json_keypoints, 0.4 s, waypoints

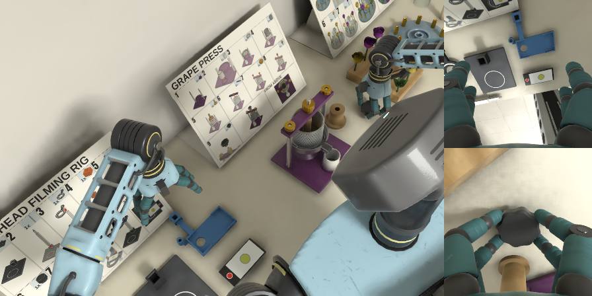R 449 -412 30, 0 -1 -100, -97 26 0, 36, tips 19 -25 130, 19 27 131, -19 28 131, -19 -27 131. L 401 254 253, 0 0 -100, 0 -100 0, 112, tips 19 66 131, 19 -66 131, -19 -66 131, -19 66 131. Base. Camera -52 271 1014, 53 -20 -82, -51 -85 -13
{"right": {"points": [448.8, -411.6, 150.2, 476.0, -419.5, 30.2, 421.7, -405.1, 30.1], "thumb": [18.7, -25.5, 130.5], "index": [18.6, 26.9, 130.9], "middle": [-18.6, 27.7, 130.9], "ring": [-18.6, -26.8, 130.7]}, "left": {"points": [401.1, 254.3, 373.5, 400.8, 188.5, 253.5, 400.8, 320.2, 253.5], "thumb": [18.6, 66.1, 131.0], "index": [18.6, -66.1, 131.0], "middle": [-18.6, -66.1, 131.0], "ring": [-18.6, 66.1, 131.0]}, "base": [0.0, 0.0, 0.000]}

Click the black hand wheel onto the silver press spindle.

{"right": {"points": [448.7, -412.6, 200.2, 468.8, -417.6, 80.2, 428.9, -407.0, 80.1], "thumb": [18.3, 4.6, 116.4], "index": [18.6, -17.0, 106.3], "middle": [-18.6, -17.1, 106.2], "ring": [-18.6, 17.0, 106.8]}, "left": {"points": [400.9, 254.4, 373.5, 400.7, 188.5, 253.6, 400.7, 320.2, 253.5]}, "base": [-0.1, 0.4, 0.000]}
